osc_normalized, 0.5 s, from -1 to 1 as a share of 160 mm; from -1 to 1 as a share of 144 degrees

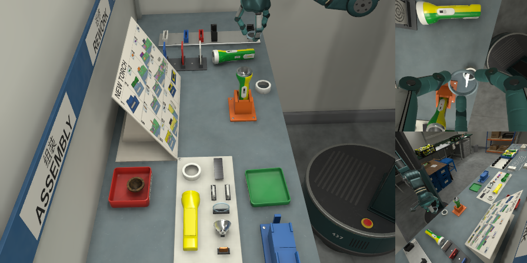R 518 245 199, 1 1 -100, -96 -26 -1, 45, tips 0 -27 153, 29 16 152, -28 16 152. Base. Camera -25 1256 878, 44 -55 -72, -80 -60 -3

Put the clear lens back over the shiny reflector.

[-0.250, 0.594, 0.033, 0.000, 0.001, 0.077, 0.59, 0.000, 0.000, 0.000, 0.000, 0.000, 0.000, 0.000, 0.000, 0.000, 0.000, 0.000, 0.000]
